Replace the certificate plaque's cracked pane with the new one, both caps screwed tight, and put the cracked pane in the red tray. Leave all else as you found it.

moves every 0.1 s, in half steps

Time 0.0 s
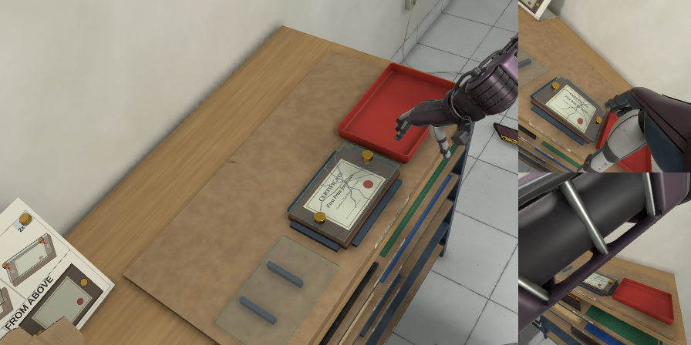C551 R547709420500600500422500563081t513490603i518589604m503590605r489590602l476588586e621651443

R499500498
hold
Ri501500500r500491501l500498501
Rm501500500r500464495l502480506
R501498496i502500500m502500500r502446473l505455497
Rr502455456l506448474
Rl504465460
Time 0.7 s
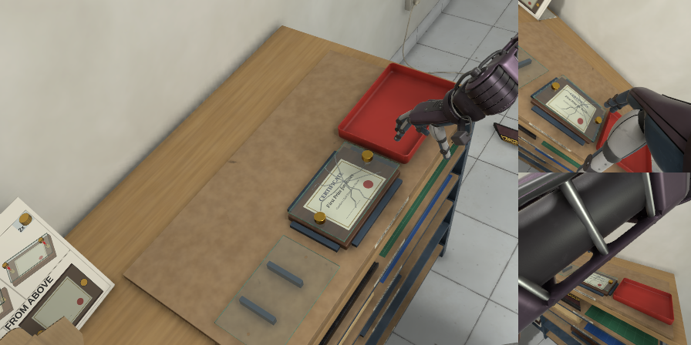C551 R547708419500600499422500563081t513490603i519589604m505590605r491537579l480545584e621651443

hold
Rl500499486
Rt500501500i500499500m500499500r500500495l500501495
R499498498t500512501i500485501m500488500
R499496498e504490495
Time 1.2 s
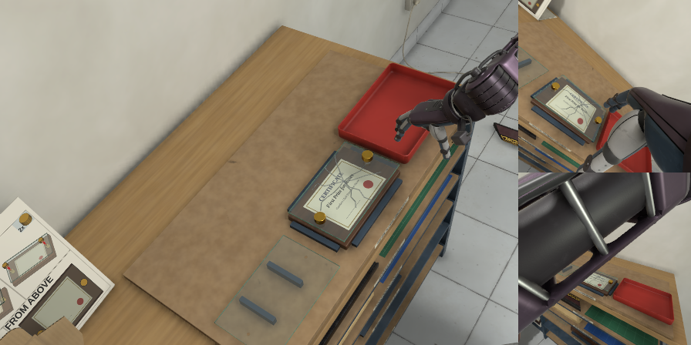C551 R547708419500600499422500563081t513492604i520585605m505587605r491533556l482533551e621651443

R501494498t500515501i500487500m500488500e504488493
Rt500512500i500489500m500488500
Rt500512500i500495500m500488500
Rt500506500i500495500m500490500
R499500498t500505500i500496500
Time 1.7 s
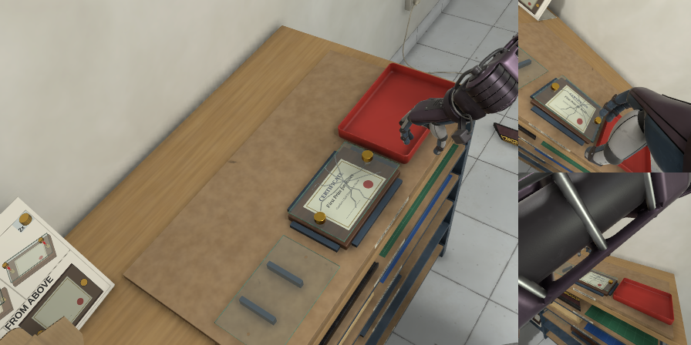C551 R547708420500600500422500562044t513511605i520569605m505567605r491533555l482533550e621649442

Rt500506500i500496500
Rt501522495i499488498m500491497r500501498l501500498
R499500496t500508499i500495500m500495499r500501500l501500500
R500500494t500496500i500502500m500501500
Ri501506501r500500501
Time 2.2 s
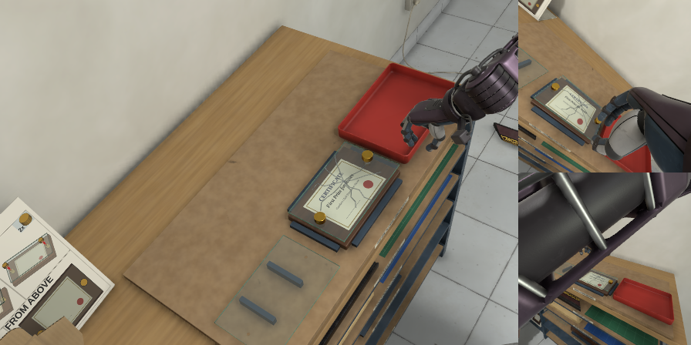C551 R547708419500600499422500563025t513523603i519561605m505561604r491534555l482533550e621649442

hold
hold
hold
R499496498
R499488498e501488498
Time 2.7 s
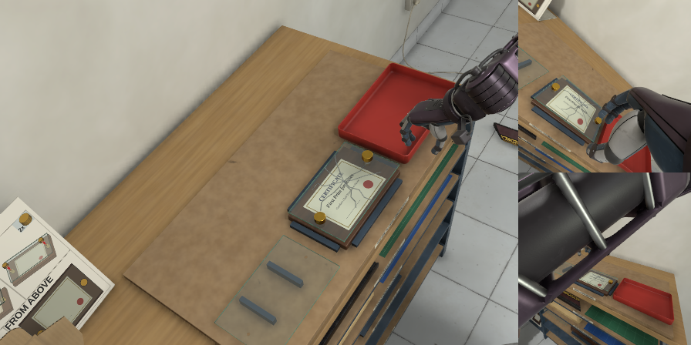C551 R546707419500600499422500563038t513514604i520565605m505565605r492534555l482533550e621649442

R499474498e501474498
R501458498e502462499
R501446496e504456499
R501448496e502456501
R499452498e500456500
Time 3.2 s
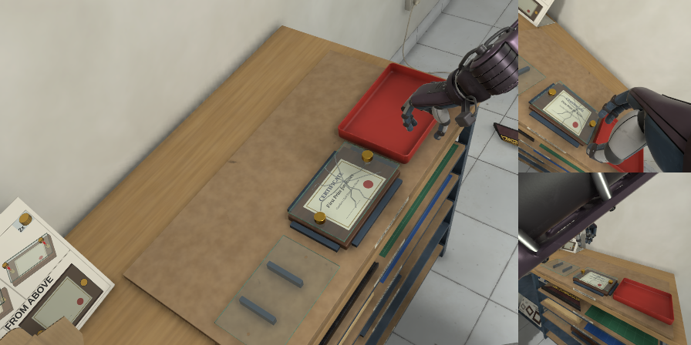C551 R547696419500600500422500563038t513514604i520565605m505565605r492534555l482533550e621640441

R499458498e500456500
R499460498e500458500
R501460496e499458502
R501470498e497462503
R499484498
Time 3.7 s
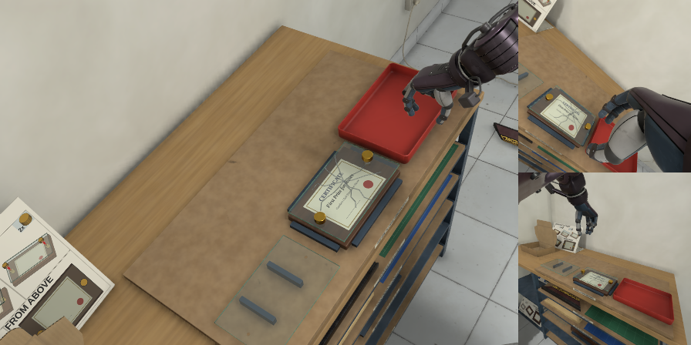C551 R547687419500600500422500563038t513514604i520565605m505565605r492534555l482533550e621629441

hold
hold
hold
hold
hold
B506504501
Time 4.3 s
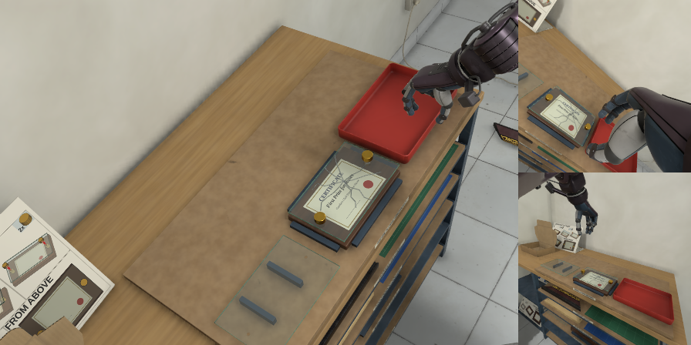C551 R546687419500600500422500562038t513514604i520565605m505565605r492534555l482533550e621628441

B517511502
B529519503
B539525504
B546530505
B552534506
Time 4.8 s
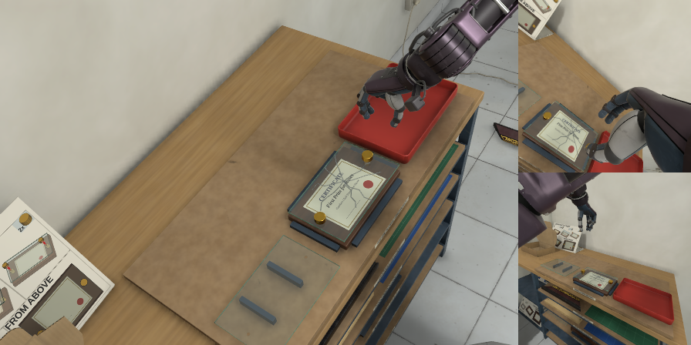C551 R523687420500600500421500561038t513514604i520565605m505565605r492534555l482533550e600628443

B553535506
B550533505
B546530505
B538525504
R507498496 B529519504
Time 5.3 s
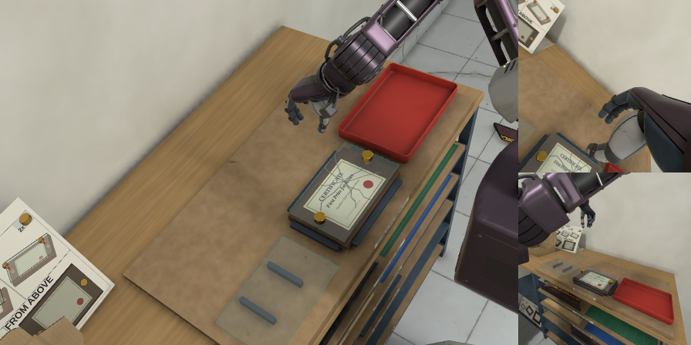C551 R493687421500600499420501560038t513514604i520565605m505565605r492534555l482533550e569628445

B517511502
hold
hold
hold
hold
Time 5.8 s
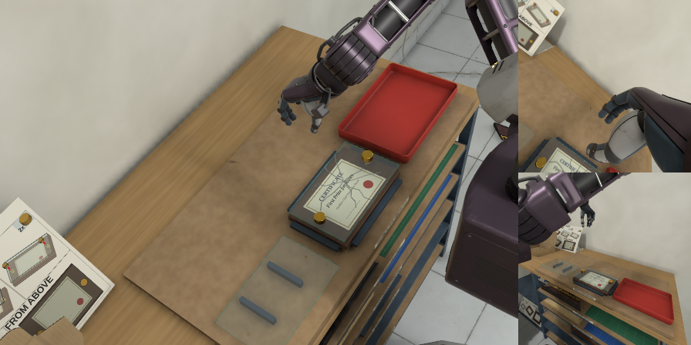C551 R491686421500600500420500560038t513514604i520565605m505565605r492534555l482533550e564628445

hold
hold
hold
hold
hold
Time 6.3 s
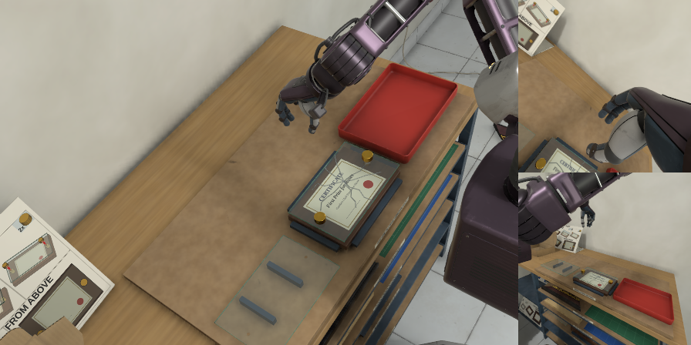C551 R490687421500600499420500560038t513514604i520565605m505565605r492534555l482533550e564628445

R497498497
R487494496503496505500
R473488494507488512500
R460480493508482521500e497496495
R446472491512474529500e497494495
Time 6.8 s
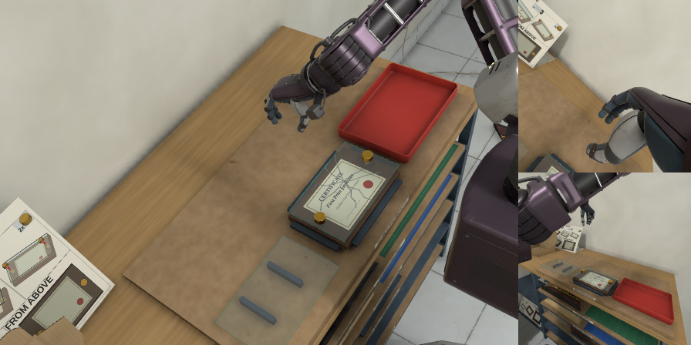C551 R484684420489599503415489552038t513514604i520565605m505565605r492534555l482533550e563628445

R436462483517466534500e493494494
R430454475522458538500e492496493
R427446464528448539500e492496491
R432442453534440541500e492496491
R443458452529442538500e490504499
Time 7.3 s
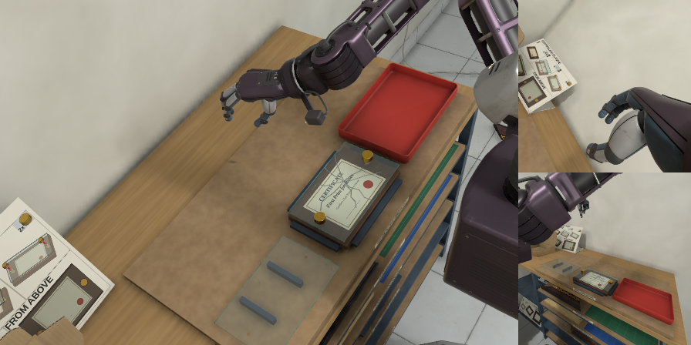C551 R465671413454588513412453507038t513514604i520565605m505565605r492534555l482533550e561626442

R454484457521444533500e487516509
R465512465517446526500e485528516
R479540473512448516500e485538523
R494574486503454503500e487550531
R512604495499458489500e489560536
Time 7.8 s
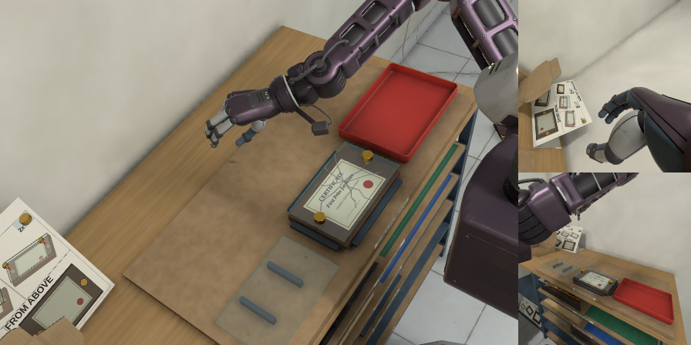C551 R459680406440580497425443466038t513514604i520565605m505565605r492534555l482533550e557633446

R527622502499462481500e492562535
R543632504503462474500e495558530
R554636508507466469500e497558526
R563636514510470465500
R570634518513474462500e500550521
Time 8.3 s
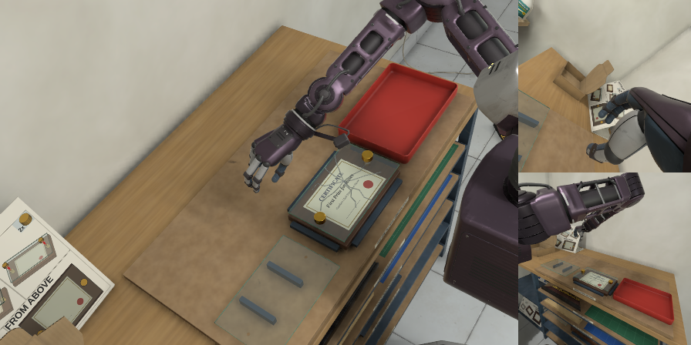C551 R472715409465593487427464441038t513514604i520565605m505565605r492534555l482533550e555648454

R572624523515478463500e503544518
R572612525517484463500e502538513
R567596526516486467500
R560578524514490473500e502526507
R550562521513492479500e501522504
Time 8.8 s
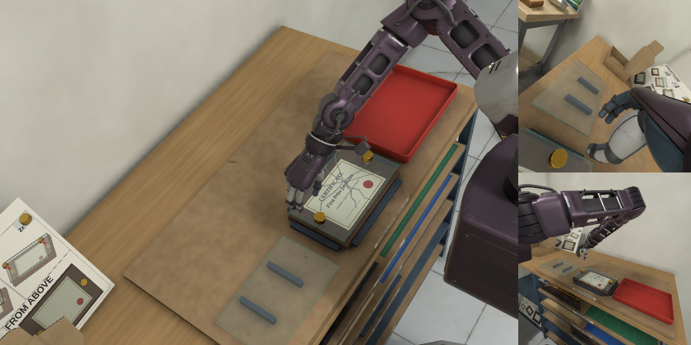C551 R489739415492600495429491430038t513514604i520565605m505565605r492534555l482533550e556658457

R535542515509494484500e503516505
R521524508505496489500e499508502
Re498502499
R501502498502500499500
hold
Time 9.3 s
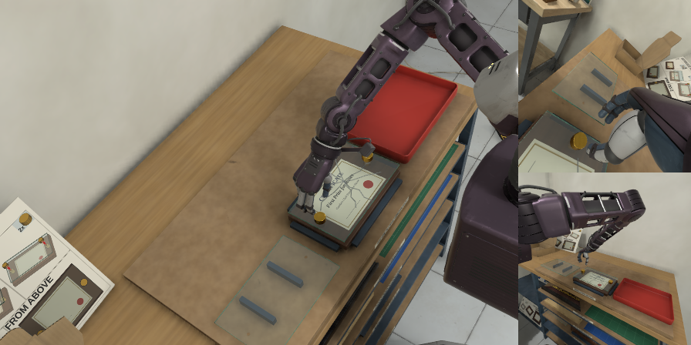C551 R494746418500600500431500428038t513514604i520565605m505565605r492534555l482533550e556660457

hold
hold
R501516498
R502532499
R502544499
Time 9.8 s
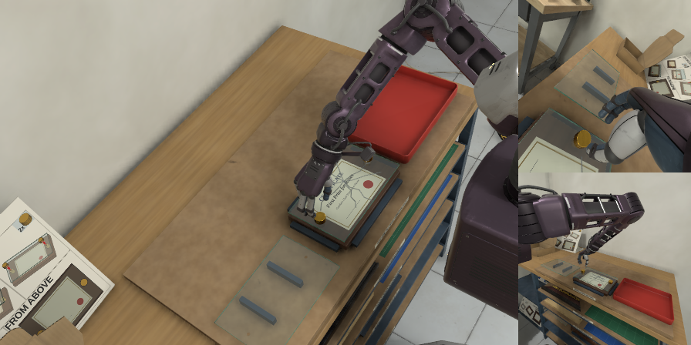C551 R495750418500600500431500428038t513514604i520565605m505565605r492534555l482533550e555662457

R501546498
R501542498
R501532496
R501526498
R501522498
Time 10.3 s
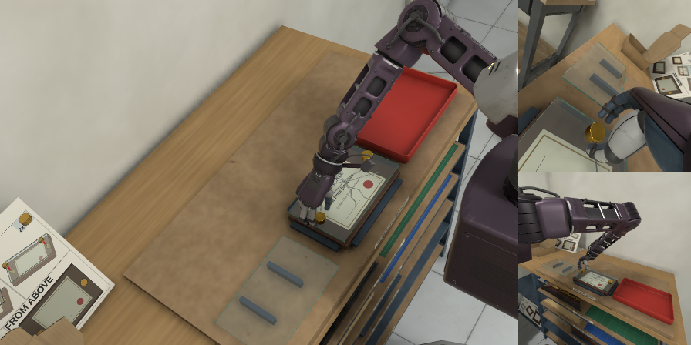C551 R495759418500600500431500428038t513514604i520565605m505565605r492534555l482533550e553669457

R501514498
hold
hold
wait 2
R499500496t500505500i500495500m500495500
Rm500491500
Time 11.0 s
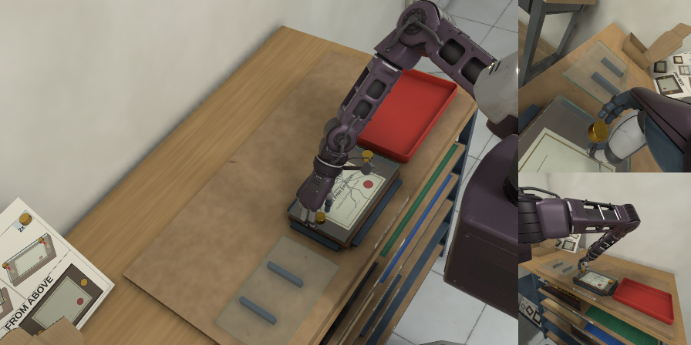C551 R495760418500600500431500428034t513516604i520563605m505563605r492534555l482533550e552671457

R499500498500498500500t500505500i500495500m500496500
R501498498t500504500i500495500m500495500
R501498498500498500500t500503500i500495500m500497500
R501500496500496500500t500503500
R501500496500490500500t499500500i500499500m500499500e512522508
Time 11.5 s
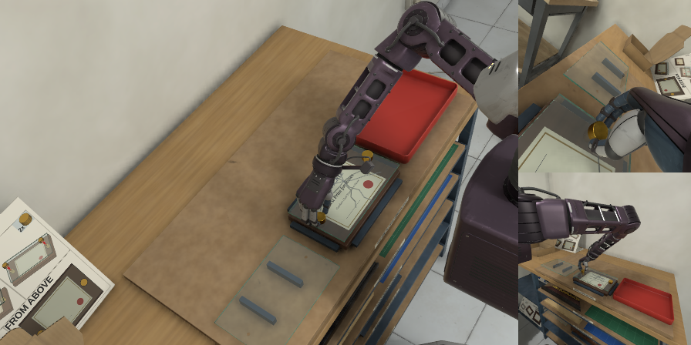C551 R495760418500600500433500426023t513520604i520556605m505556605r492534555l482533550e553672457

R501500496500478500500t501515496i499493498m500494497r500500499l500500499
R501500498502444501500t503529489i498486495m500487494r500500497l500500498
R501500498502406501500t504536483i497482493m499483492
R499498498500388500500t503533485m499484493l500500498
R499498498498382499500t503530486r500500498l501500498
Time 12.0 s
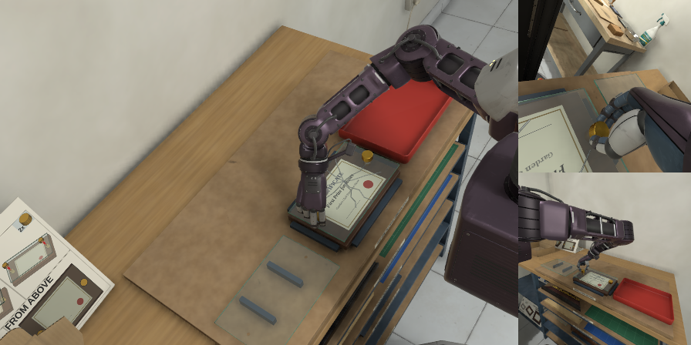C551 R495761418500600500494500400018t514524604i519555605m504555604r492534553l482533548e551684456

R497498497500382500500t501526489i499485495m500486495r500500498
R497500495500382500500t500522492i500488496m501489496r500500498l501500498e411494441
R499498496502380501500t498517495i500491498m501492498r500500498l500500498e400466429
R499498496502380501500t497512496i499494498m501495498r500500498e400444416
R499498496502382501500t496509498i499496499m500496499r500500498l500500498e408440408
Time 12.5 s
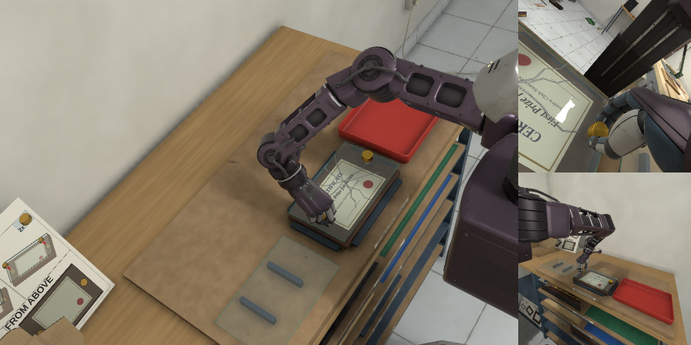C551 R495760418500600499584500445019t515523604i521555605m505555605r492534550l482533545e529681440

R501500498504382501500t496506498i499497499m500497499r500501498
R501498498504384501500t496505499i499497500m500498500l500501499
R500500500504382499500i499498500
R500500500502380499500t497508498i499496499m500497499r500501500e478472462
R501500498502382501500t498511497i499495498m500496498e493482488
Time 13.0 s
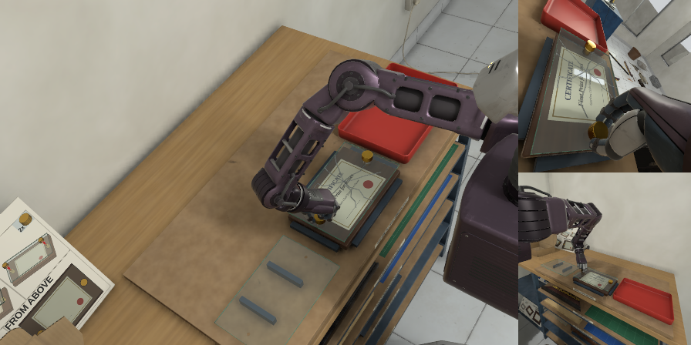C551 R495760418501600499590500544021t512522604i520555605m505555605r492535548l482534544e517672425

R501498498502382501500t499509498r500501499e506488508
R500498500501382502500t500510498i499494499l500501499e511490518
R500498500501382502500t500515496i499492498m500494498
R501498498499382502500t501519494i499491497m500492497
R501498498500382500500t501518494i499492497m500493497r499501499
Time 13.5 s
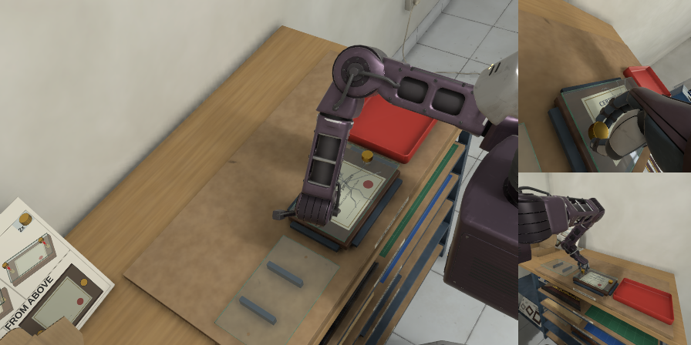C551 R495760418500600500508500600019t512523604i520554605m505554605r492535547l482535543e519667428

R501498498500384500500t501516496i499492498m500493498e530484540
R501498498500382500500t501514496i499493498e557510577
R501498498499382502500e577528593
R501500498499384502500t501510497i499494498m500494498e589524593
R501498496498384501500t501508498i499496499m500496498e605526589
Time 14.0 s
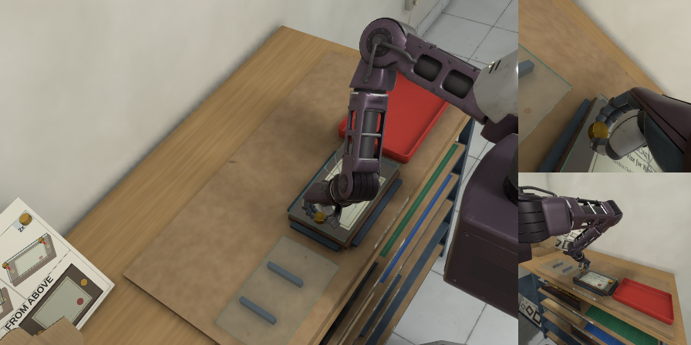C551 R495760418501600500417501556020t512522604i521555605m505555605r491536547l482535543e534668445

R501498496498386501500t500506499m500497499r500500501e614530581
R501498498499392502500l501499501e601528561
R500498500501428502500t501509498i499495499m500496499
Ri499494499
Rt500508498i499494499
